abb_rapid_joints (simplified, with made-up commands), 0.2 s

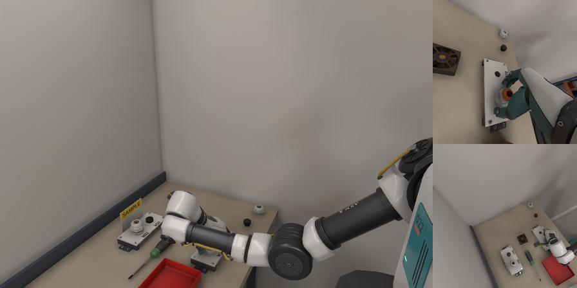R joints 38 0 54 -32 -113 119, 494 -329 39, 0 0 -100, -59 -81 0, 59, tips 15 9 124, 24 83 125, 7 84 125, -10 41 63, -22 40 57. Torso joints 430. Base. Camera 215 386 693, 32 -87 -37, -94 -35 1
MoveAbsJ [38.4,0.0,54.2,-31.9,-112.7,118.6], v10, fine, tool0;
g_MoveTo 59.0;
Set_thumb [15.2,9.4,124.5];
Set_index [23.8,83.1,125.2];
Set_middle [6.6,83.6,125.4];
Set_ring [-9.6,40.8,62.5];
Set_little [-21.9,39.8,57.0];
Set_torso [430.0];
Set_base [0.0,0.0,0.0];

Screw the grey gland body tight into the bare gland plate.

MoveAbsJ [29.6,-1.1,68.2,-38.2,-103.2,94.7], v300, fine, tool0;
g_MoveTo 59.3;
Set_index [23.7,83.0,125.2];
Set_middle [6.6,84.0,125.5];
Set_ring [-9.6,40.9,64.2];
Set_little [-21.7,39.9,57.9];
Set_base [0.0,0.1,0.0];
